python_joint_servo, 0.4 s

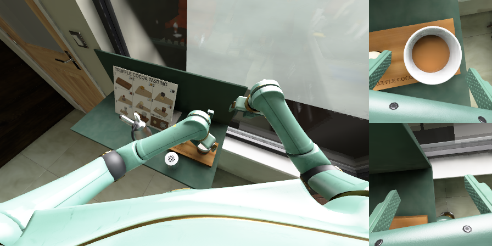R joints 18 35 -16 123 70 -132 -82, 436 -314 221, 43 -17 -89, -38 -92 -1, 96. L joints 39 -2 -69 96 65 -112 -119, 344 -121 147, 19 -26 -95, -79 -61 1, 110. Torso joints 495. Base. Head -6 55. Camera 97 -8 661, 57 -6 -82, -10 -99 0
right.servo_j([0.306, 0.617, -0.286, 2.155, 1.222, -2.305, -1.429])
right.gripper.move(0.096)
left.servo_j([0.683, -0.037, -1.208, 1.669, 1.130, -1.950, -2.081])
left.gripper.move(0.110)
torso.move(0.495)
base.move(0.000, 0.000, 0.000)
head.move(-0.105, 0.961)

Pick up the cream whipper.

right.servo_j([0.306, 0.618, -0.285, 2.156, 1.224, -2.306, -1.429])
left.servo_j([0.604, 0.230, -1.146, 1.995, 1.192, -2.033, -2.035])
